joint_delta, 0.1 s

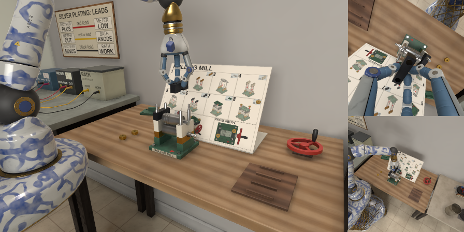R joints -2 20 -45 91 12 72 -131, 435 -256 239, 1 -5 -100, 5 100 -5, 18, tips 0 -22 147, 11 10 143, -9 10 144. Torso joints 473. Base. Camera -169 -658 383, 77 54 -33, 56 -83 -4

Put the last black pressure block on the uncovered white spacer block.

R530522511516511461454485t500511496i496494497m504494497
